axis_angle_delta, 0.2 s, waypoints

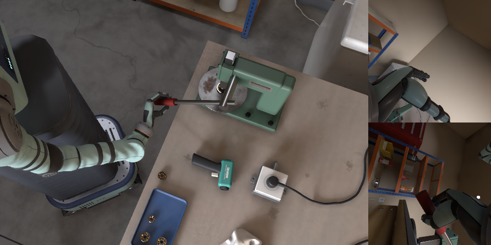R 427 -126 21, 96 12 -25, 5 83 56, 6, tips 13 31 103, 18 49 104, 4 51 104. L 334 16 792, 30 -95 3, -95 -30 13, 81, tips 13 10 103, 18 -89 104, 3 -89 105. Camera 281 -597 1230, 13 30 -95, 92 -40 0

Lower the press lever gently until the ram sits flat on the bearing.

right position: -0.1 -0.1 0.0; rotation: 0.05 -0.96 0.29 0.1; gripper: 0.0; thumb: 0.0 0.4 -0.2; index: -0.1 -0.9 -0.3; middle: 0.0 -0.6 -0.3
left position: 0.0 -0.1 0.0; rotation: 0.80 -0.56 0.21 0.1
